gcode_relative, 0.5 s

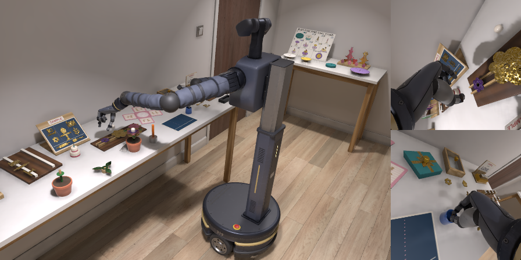R 497 -11 56, 0 0 -100, 77 -64 0, 0, tips 15 38 125, 16 55 126, 6 44 64, -10 42 58, -22 41 52. L 595 621 111, -2 48 -88, -99 -10 -3, 30, tips 15 -15 124, 15 -77 125, 6 -44 74, -10 -40 66, -21 -39 60. Base. Camera -756 1600 1005, 52 -70 -49, -79 -61 4

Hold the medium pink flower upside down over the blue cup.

T1 G91 G1 X0.0 Y0.0 Z0.0 A0.0 B0.0 C0.0 S5.6
T1 M100 (thumb) -0.2 -5.7 0.1
T1 M100 (index) -1.1 5.8 -0.5
T1 M100 (middle) 0.1 -1.0 5.7
T1 M100 (ring) 1.3 -3.1 5.2
T1 M100 (little) -0.5 -2.0 5.6
T2 G91 G1 X0.0 Y0.0 Z0.0 A0.0 B0.0 C0.0 S29.9
